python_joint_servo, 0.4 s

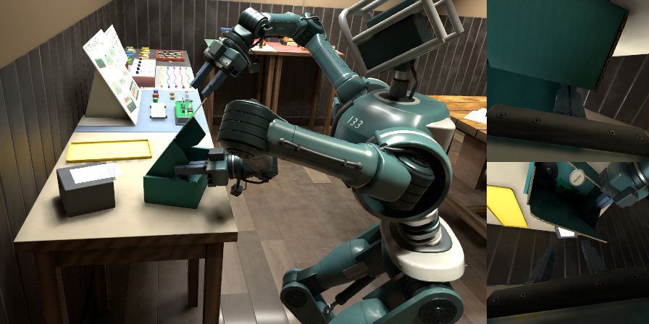R joints 135 36 -105 104 -74 59 24, 494 -53 1094, 54 38 -75, -68 72 -13, 48. L joints 109 15 -126 123 -163 98 131, 515 68 920, 99 8 -14, -9 99 -6, 2. Torso joints 260. Base. Camera 284 925 1360, 8 -90 -42, -99 -12 7
right.servo_j([2.362, 0.623, -1.840, 1.812, -1.296, 1.024, 0.414])
right.gripper.move(0.048)
left.servo_j([1.910, 0.262, -2.203, 2.146, -2.852, 1.713, 2.295])
left.gripper.move(0.002)
torso.move(0.260)
base.move(0.000, 0.000, 0.000)

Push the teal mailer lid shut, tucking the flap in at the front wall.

right.servo_j([2.212, 0.509, -1.740, 1.532, -1.136, 1.130, -0.087])
left.servo_j([1.909, 0.261, -2.203, 2.143, -2.851, 1.715, 2.295])
left.gripper.move(0.000)
